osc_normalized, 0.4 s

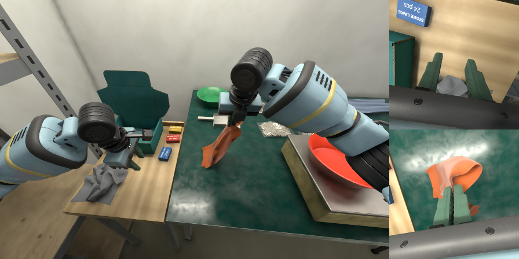R 600 -88 207, 29 1 -96, 1 -100 0, 3. L 480 222 114, 20 -11 -97, -98 1 -20, 34. Base. Head 5 42. Camera 214 7 517, 74 6 -67, 9 -100 0

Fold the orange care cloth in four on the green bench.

[0.002, 0.020, 0.184, -0.012, -0.040, 0.000, 0.89, -0.081, 0.117, 0.001, -0.015, -0.016, 0.030, 0.45, 0.000, 0.000, 0.000, 0.000, 0.000]
